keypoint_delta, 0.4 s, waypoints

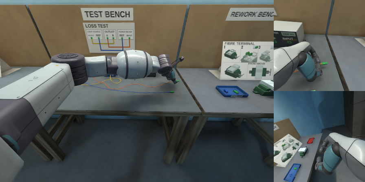R 635 163 221, 6 64 77, 100 0 -7, 9, tips 24 37 133, 26 79 135, 9 54 92. L 271 409 695, 57 82 1, 16 -10 -98, 0, tips 24 -47 133, 28 -68 135, 9 -55 79. Base. Camera 447, 0 58 82, 100 0 0

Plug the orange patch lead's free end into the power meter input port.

R500500500496500501505500500t500500500i500500500m500500500 L472487486491506541480505537t501493497i501506497m500500499 B500500500
